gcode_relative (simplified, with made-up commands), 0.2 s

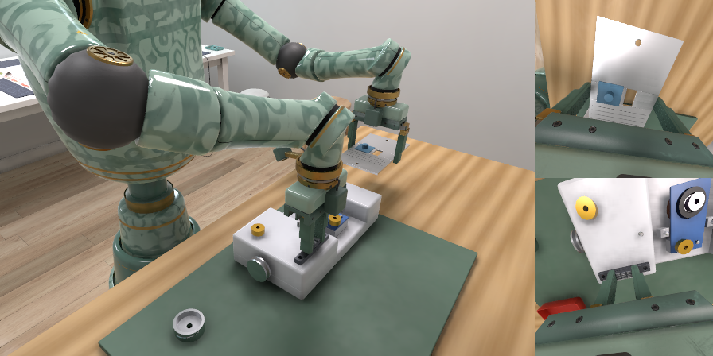R 476 -192 102, 0 0 -100, 34 94 0, 27. L 543 159 118, 0 -1 -100, 94 -34 0, 106. Base. Camera 561 -681 513, -28 82 -51, 95 32 0

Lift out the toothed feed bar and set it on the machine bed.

T1 G91 G1 X0.1 Y0.5 Z-0.1 A0.0 B0.0 C0.0 S42.1
T2 G91 G1 X0.0 Y0.0 Z0.0 A0.0 B0.0 C0.0 S95.0
